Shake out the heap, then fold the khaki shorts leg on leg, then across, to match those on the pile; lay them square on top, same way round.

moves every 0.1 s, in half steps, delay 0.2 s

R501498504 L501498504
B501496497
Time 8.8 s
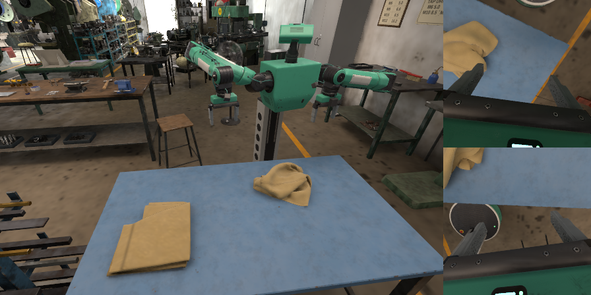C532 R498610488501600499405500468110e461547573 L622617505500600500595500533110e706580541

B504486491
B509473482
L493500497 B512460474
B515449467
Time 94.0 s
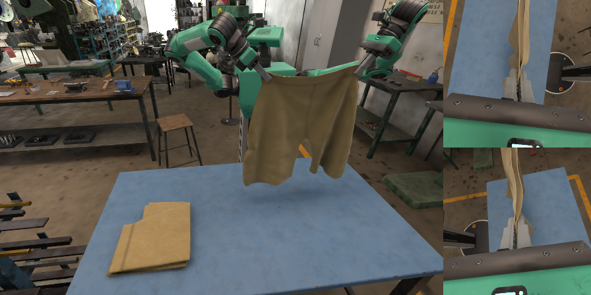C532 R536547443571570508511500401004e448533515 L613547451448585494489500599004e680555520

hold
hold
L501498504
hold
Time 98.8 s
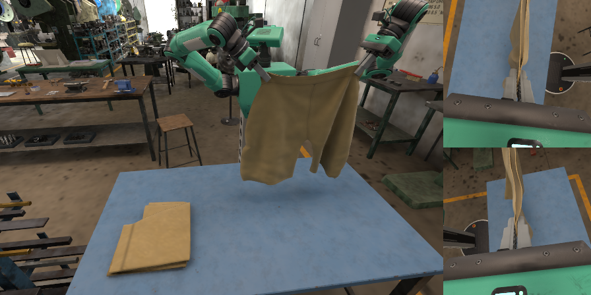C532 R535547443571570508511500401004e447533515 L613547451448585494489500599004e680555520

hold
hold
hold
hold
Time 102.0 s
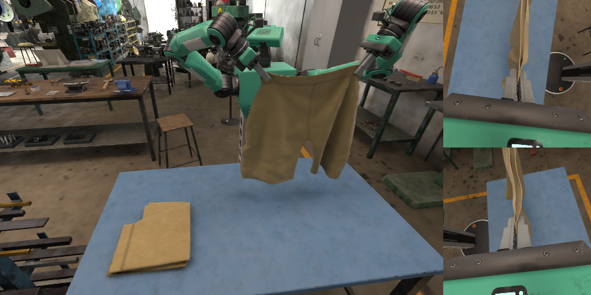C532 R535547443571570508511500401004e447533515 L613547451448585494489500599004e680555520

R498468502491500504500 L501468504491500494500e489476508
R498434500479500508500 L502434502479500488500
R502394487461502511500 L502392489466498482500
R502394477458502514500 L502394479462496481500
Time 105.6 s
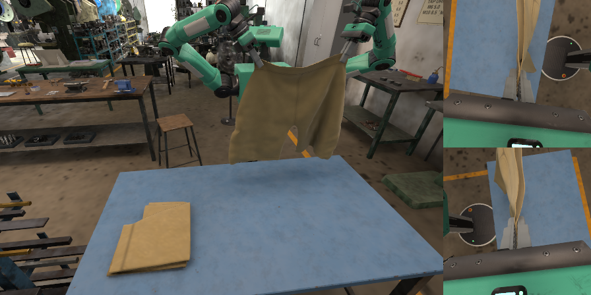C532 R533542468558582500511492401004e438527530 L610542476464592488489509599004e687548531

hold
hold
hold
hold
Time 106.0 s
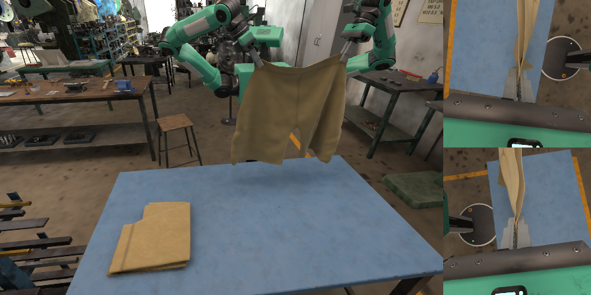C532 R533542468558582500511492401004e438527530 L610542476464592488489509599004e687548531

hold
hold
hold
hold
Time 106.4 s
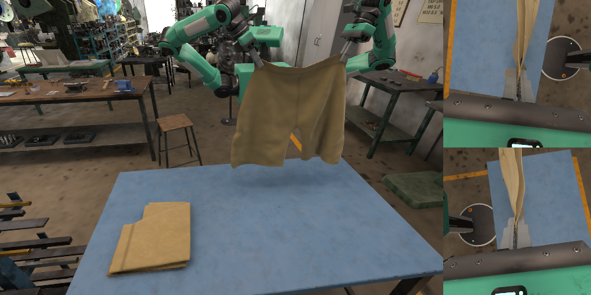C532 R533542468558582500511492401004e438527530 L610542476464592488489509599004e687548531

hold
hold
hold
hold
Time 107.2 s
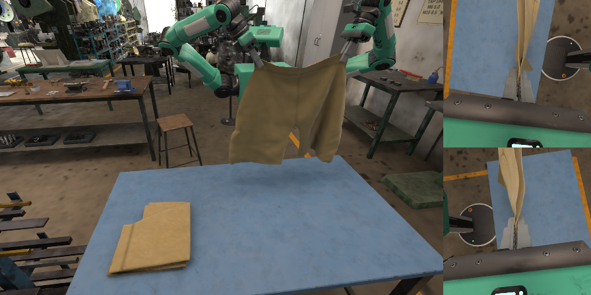C532 R533542468558582500511492401004e438527530 L610542476464592488489509599004e687548531

hold
hold
hold
hold
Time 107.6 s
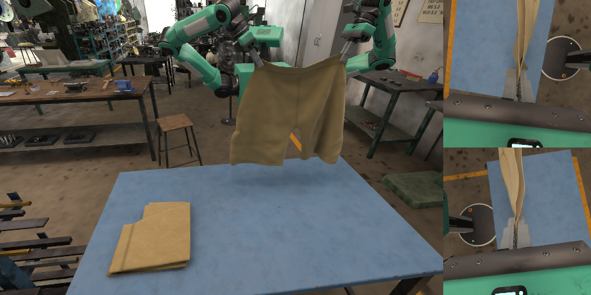C532 R533542468558582500511492401004e438527530 L610542476464592488489509599004e687548531

hold
hold
hold
hold
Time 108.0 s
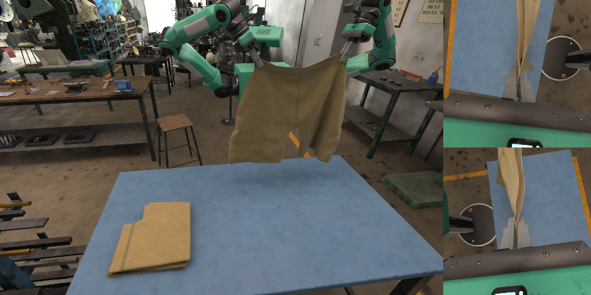C532 R533542468558582500511492401004e438527530 L610542476464592488489509599004e687548531

hold
hold
hold
hold
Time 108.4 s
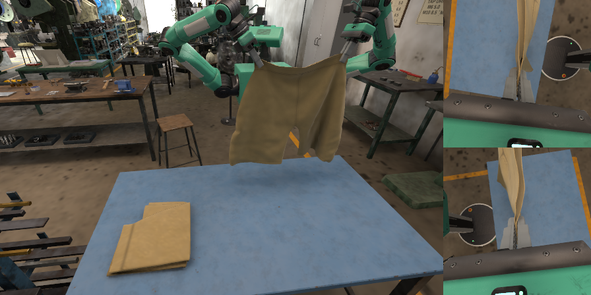C532 R533542468558582500511492401004e438527530 L610542476464592488489509599004e687548531

hold
hold
hold
hold
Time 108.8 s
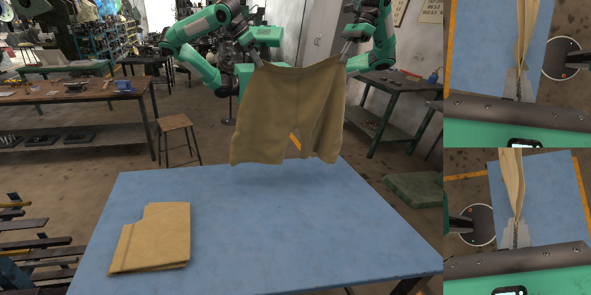C532 R533542468558582500511492401004e438527530 L610542476464592488489509599004e687548531

hold
hold
hold
hold
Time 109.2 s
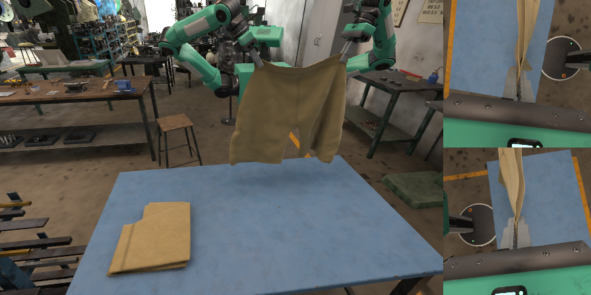C532 R533542468558582500511492401004e438527530 L610542476464592488489509599004e687548531

hold
hold
hold
hold
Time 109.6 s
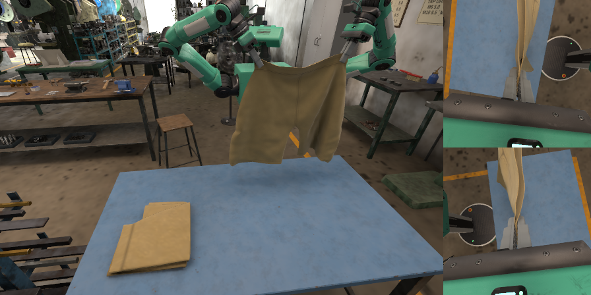C532 R533542468558582500511492401004e438527530 L610542476464592488489509599004e687548531

hold
hold
hold
hold
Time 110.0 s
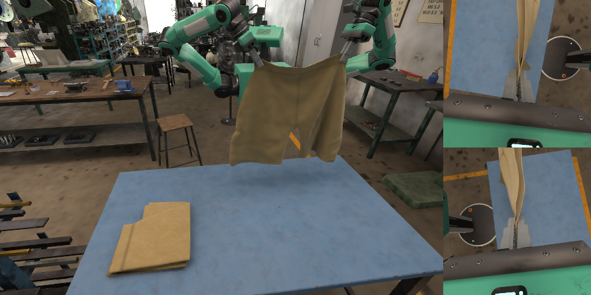C532 R533542468558582500511492401004e438527530 L610542476464592488489509599004e687548531

hold
hold
hold
hold
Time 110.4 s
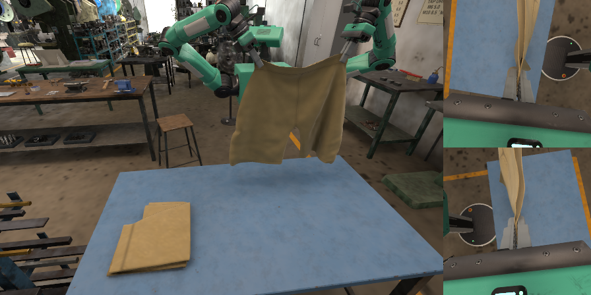C532 R533542468558582500511492401004e438527530 L610542476464592488489509599004e687548531

hold
hold
hold
hold
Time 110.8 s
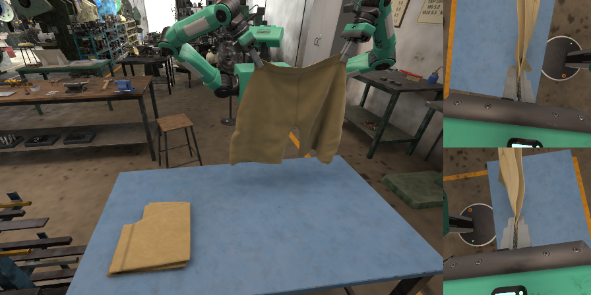C532 R533542468558582500511492401004e438527530 L610542476464592488489509599004e687548531

hold
hold
hold
hold
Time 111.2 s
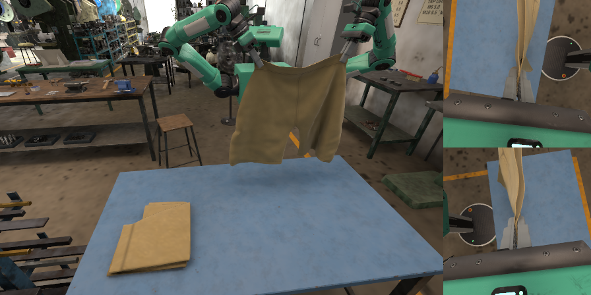C532 R533542468558582500511492401004e438527530 L610542476464592488489509599004e687548531

hold
hold
hold
hold
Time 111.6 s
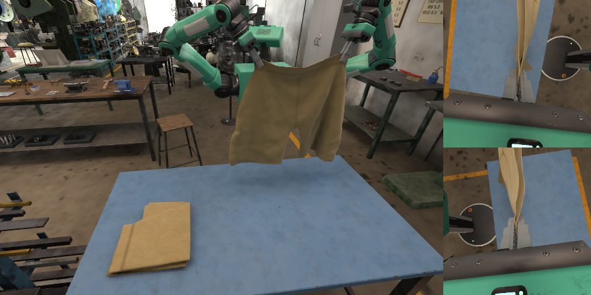C532 R533542468558582500511492401004e438527530 L610542476464592488489509599004e687548531

hold
hold
hold
hold
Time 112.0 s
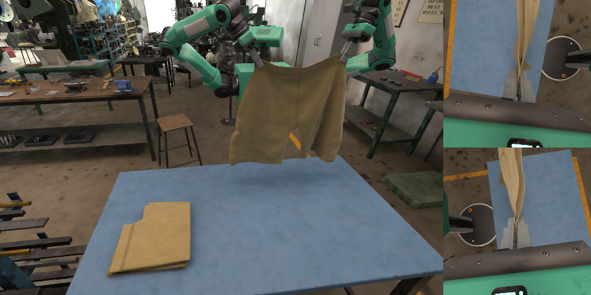C532 R533542468558582500511492401004e438527530 L610542476464592488489509599004e687548531

hold
hold
hold
hold
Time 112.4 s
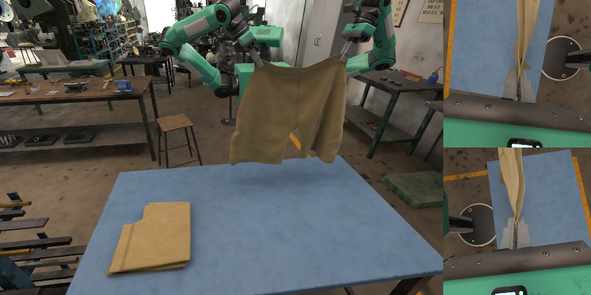C532 R533542468558582500511492401004e438527530 L610542476464592488489509599004e687548531

hold
hold
hold
hold
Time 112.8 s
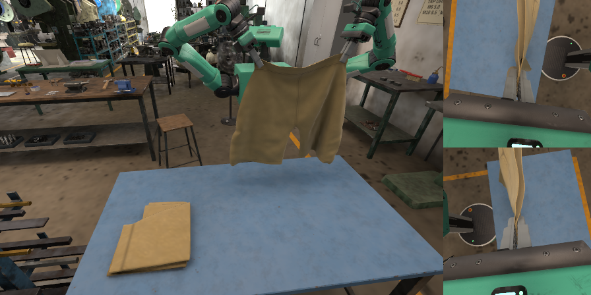C532 R533542468558582500511492401004e438527530 L610542476464592488489509599004e687548531

hold
hold
hold
hold
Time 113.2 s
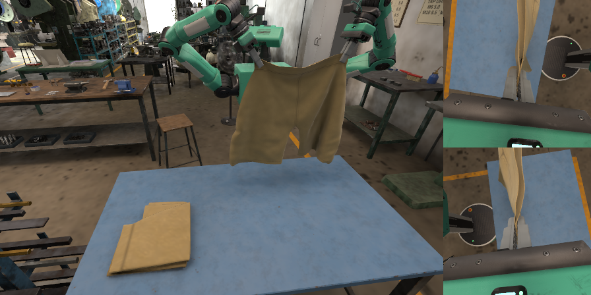C532 R533542468558582500511492401004e438527530 L610542476464592488489509599004e687548531

hold
hold
hold
hold
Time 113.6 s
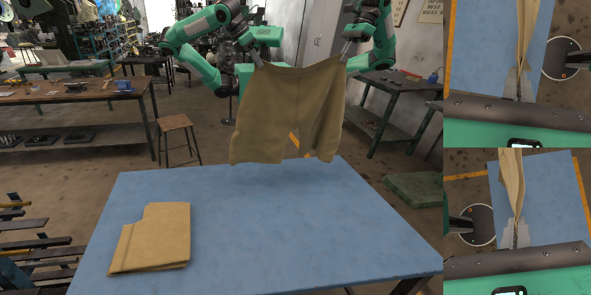C532 R533542468558582500511492401004e438527530 L610542476464592488489509599004e687548531

hold
hold
hold
hold
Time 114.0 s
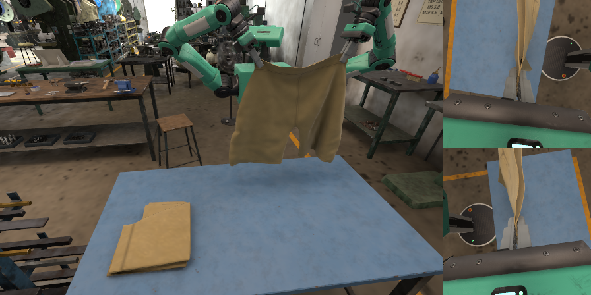C532 R533542468558582500511492401004e438527530 L610542476464592488489509599004e687548531

hold
hold
hold
hold
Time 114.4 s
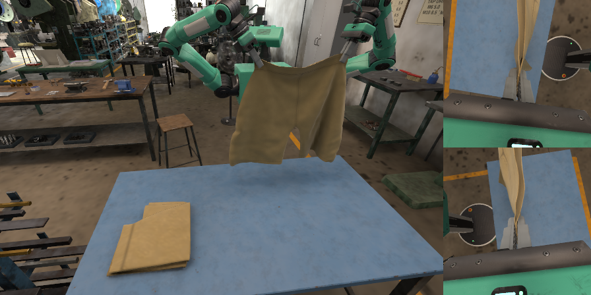C532 R533542468558582500511492401004e438527530 L610542476464592488489509599004e687548531

hold
hold
hold
R509488407481500497500 L511488408481500497500e469490473
R519480309464500494500 L524478310465500496500e437488447
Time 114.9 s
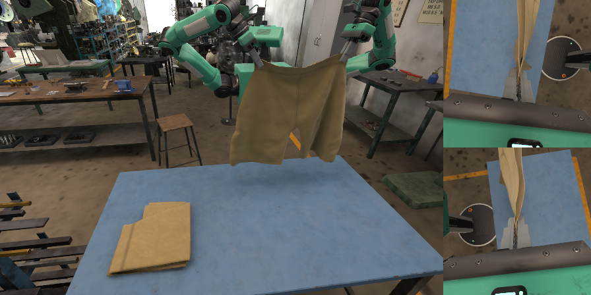C532 R533542468558582500511492401004e438527530 L610542476464592488489509599004e687548531

R525490251456498492500 L531486252456500494500e416494430
R527500241451498489500 L533500242452498495500e407502426
R525516263449498487500 L529516265448498493500e416516432
R524538292446496484500 L527536294446498494500
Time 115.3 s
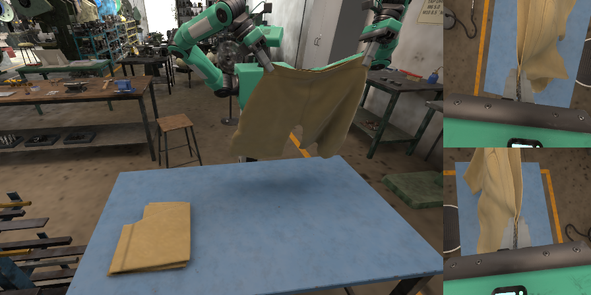C532 R537540423562575479511464407004e457531510 L616540432466587464490535593004e671546519

R516580359452496482500 L519576360456498494500
R505622442465496486500 L509620441473498495500
R493654518478496490500 L501656516
R489674573488496492500e379568527 L493676571500500502500
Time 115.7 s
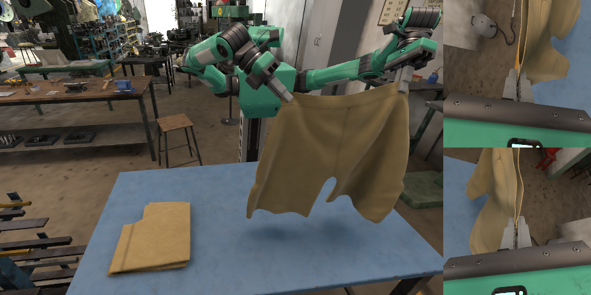C532 R541556391570559461510437423004e463546496 L619556400469575441492560580004e668557511

R486686600497496493500e388568533 L490688598507500503500
R485718625e395572538 L488718620511500502500
R482746646e404572542 L484748643514500501500
R482754664500498498500e424566539 L481760660514502501500
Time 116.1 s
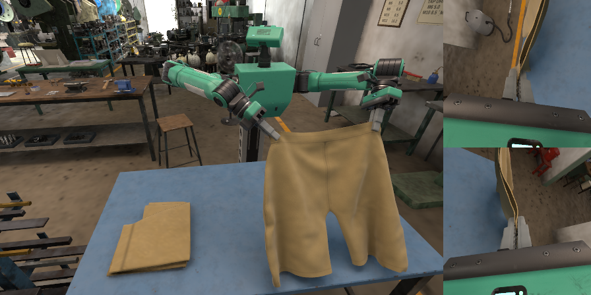C532 R539595409574554459508433426004e438559503 L618595418470576442491558581004e690576521

R482746674 L479754673511502502500
R484702656e479530508 L482708656e549580564
R487636618500500502500e512498490 L486642621e528554550
R491598591501502504500e516498485 L489602594e517542536
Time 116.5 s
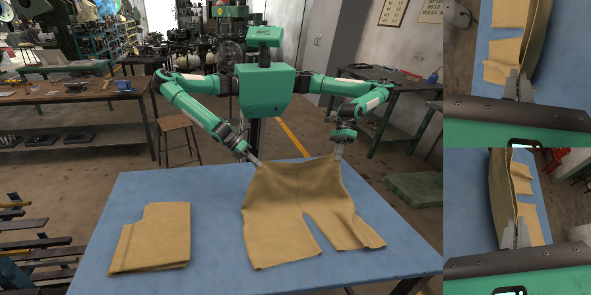C532 R535645442574553459508432427004e427569509 L614645450469579447491553585004e704595536

R492586587501504506500e500530490 L490592589e516544532
R488586600501506508500e478562502 L488588602e515546536
R484578611499506508500e471570509 L486580612e516546540
R486566612499506508500e474566513 L484568613e514542540
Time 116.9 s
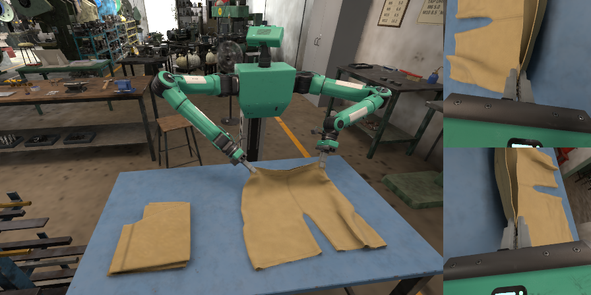C532 R533665461571556457508433426004e427574508 L612665469468579448491552585004e708604544

R488550600499504508500e478556512 L488550602498500500500e511538539
R489536585499504506500e484546511 L492538587496500501500e511530537
R492524575499506506500e482542513 L492526575496500499500
R494516564e481542518 L491518563496500499500
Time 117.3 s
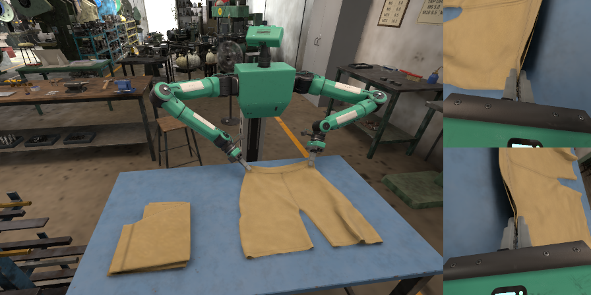C532 R530677482566559454509433426004e422586511 L610676490468578446490553584004e711612553

R495512552501504504500e483540517 L493512552496500499500
R495508538e484530515 L496508542
R497504527e490520514 L497506529
R499500514e492514512 L499502514
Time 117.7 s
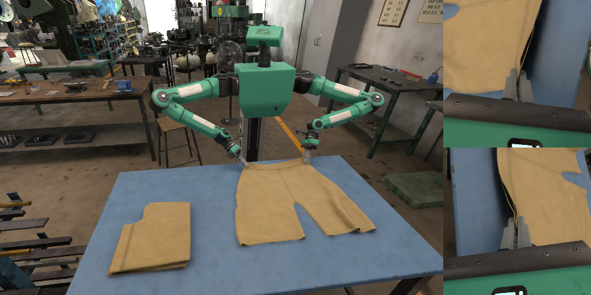C532 R529680493563561452508434426004e418594514 L608680501469577444491556582004e712616557

Re499508504
hold
hold
hold
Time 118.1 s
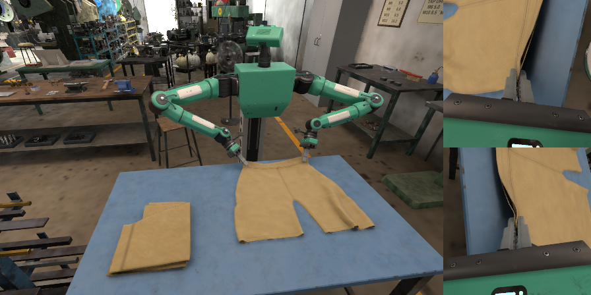C532 R529680494563561452508434426004e417595516 L608680503469577444491556582004e712616558

R498498502498500500500
R498500500 L500500500
R500502498 L500500498
R499500496 L500500498
hold
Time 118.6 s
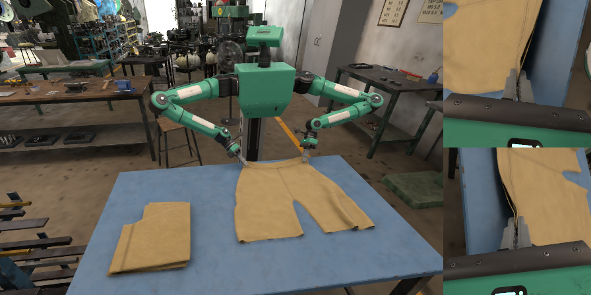C532 R529680494563561452508433426004e417596516 L608680502469577444491556583004e712616558

hold
hold
R500500502500500500510 L500500502498500500510
hold
hold
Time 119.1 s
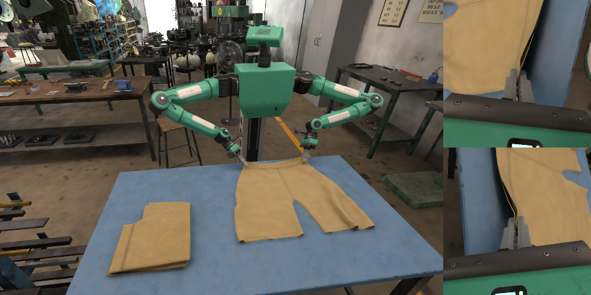C532 R529680493563561452508433426004e417596516 L608680502469577444491556582004e712616558

hold
R500498502500500500508 L498498502500500500508
R496498503 L502498502
R494498501 L507498503
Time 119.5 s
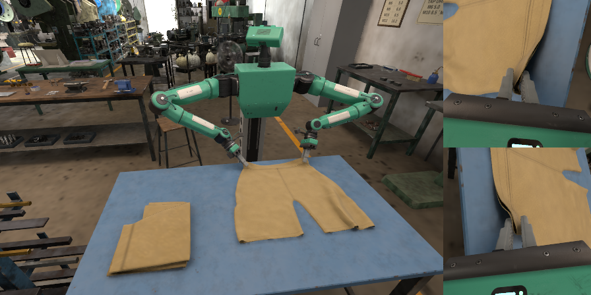C532 R529681493563561452508433426021e417596516 L608681502469577444491556582022e712617558

R484498503e482506526 L517498505
R474498505e468512547 L528498511
R456498504e451514576 L551496513
R435496500500500500505e442506602 L578494514500500500507
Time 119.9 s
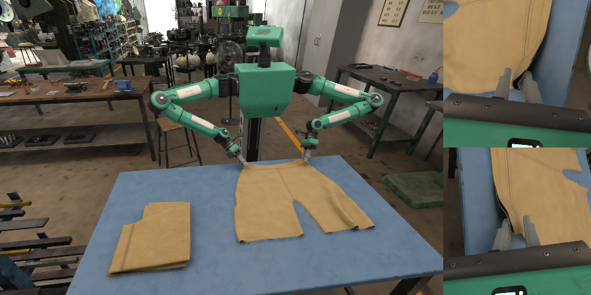C532 R527681493563561452508433426022e413597521 L611680502469577444491556582022e714614562

R422492486e442496613 L593482497
R425484471500500500503e457488596 L585464474
R439474456 L570456459502496502500
R452460448 L556456453505486505503
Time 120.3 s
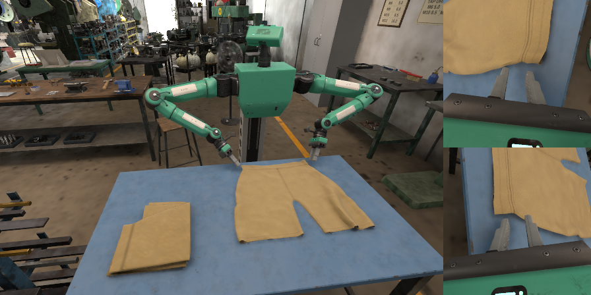C532 R514679492563561452508433426030e402596542 L626678503469577444491556582029e719603579

R472456458504506501500e491480526 L545460459507476507500
R488462478511516502503e495494517 L540462464510470508500
R495472497516522501500e499498506 L535464469510468508500
R497472496518522501500e500496500 L533466469510468508500
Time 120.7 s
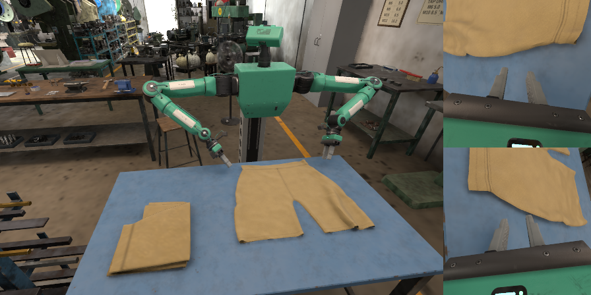C532 R505672483561562451506435424033e400592549 L638670494473578444479552583032e720600583

R497472496518522501500e502498498 L531470470510468508500
R498472498519522503500e501500496 L531468470510468508504
R498472500519524503500e501500492 L531468470510468508500
R498474500518524501504e504500489 L529468472510468508500
